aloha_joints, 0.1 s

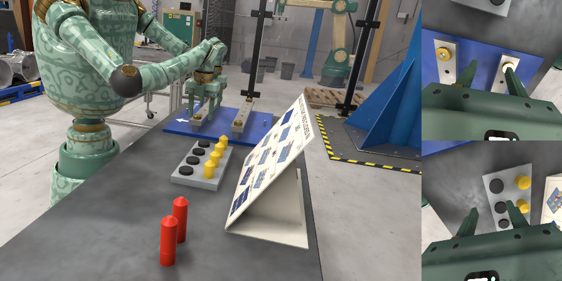R joints 63 19 -58 94 107 -137 22, 493 -88 140, 0 0 -100, 100 0 0, 58. L joints 64 15 -59 91 106 -137 23, 494 62 141, 0 0 -100, -100 0 0, 58. Torso joints 288. Base. Camera 722 -1107 464, -17 91 -37, 97 21 9
[1.108, 0.255, -1.028, 1.591, 1.847, -2.396, 0.401, 0.52, 1.097, 0.327, -1.016, 1.641, 1.863, -2.388, 0.380, 0.52, 0.288, 0.000, 0.000, 0.000]

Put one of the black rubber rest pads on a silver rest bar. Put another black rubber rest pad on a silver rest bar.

[1.108, 0.257, -1.029, 1.595, 1.849, -2.397, 0.403, 0.52, 1.098, 0.327, -1.017, 1.643, 1.865, -2.388, 0.383, 0.52, 0.288, 0.008, -0.054, -0.001]
